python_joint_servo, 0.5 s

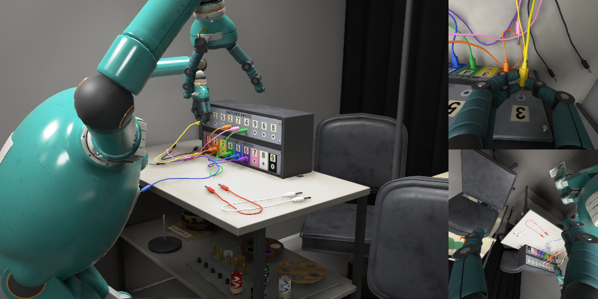R joints 108 128 -29 103 139 -115 -116, 280 -402 392, 25 25 -94, -83 55 -7, 126, tips 0 -75 146, 12 74 147, -12 74 147. L joints 124 102 -93 75 104 -92 -68, 499 565 154, 4 2 -100, -38 92 0, 6, tips 0 12 144, 12 -13 146, -12 -10 146. Torso joints 367. Base. Camera -17 -1315 490, 30 92 -23, 95 -31 0
right.servo_j([1.891, 2.239, -0.507, 1.793, 2.425, -2.012, -2.025])
right.gripper.move(0.126)
right.move_thumb(0.000, -0.075, 0.146)
right.move_index(0.012, 0.074, 0.147)
right.move_middle(-0.012, 0.074, 0.147)
left.servo_j([2.159, 1.780, -1.615, 1.310, 1.807, -1.605, -1.192])
left.gripper.move(0.006)
left.move_thumb(0.000, 0.012, 0.144)
left.move_index(0.012, -0.013, 0.146)
left.move_middle(-0.012, -0.010, 0.146)
torso.move(0.367)
base.move(0.000, 0.000, 0.000)

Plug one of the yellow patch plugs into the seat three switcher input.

right.servo_j([1.890, 2.237, -0.503, 1.791, 2.425, -2.015, -2.023])
left.servo_j([2.261, 1.750, -1.740, 1.263, 1.826, -1.589, -1.214])
left.gripper.move(0.000)
left.move_thumb(0.000, -0.009, 0.134)
left.move_index(0.012, 0.005, 0.138)
left.move_middle(-0.012, 0.006, 0.138)
